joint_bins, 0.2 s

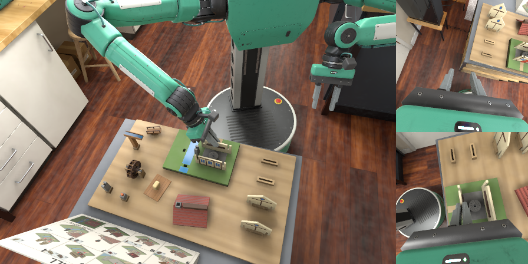R joints -52 118 30 122 -75 32 -24, 505 -270 82, 22 45 -87, 90 -43 0, 4. L joints 95 39 -91 133 -117 81 77, 494 77 186, 50 -18 -85, -34 -94 0, 40. Torso joints 527. Camera 987 -314 848, -57 -1 -82, 11 99 -9

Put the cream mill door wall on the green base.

129 129 127 129 126 127 132 44 128 128 128 128 128 128 128 93 128
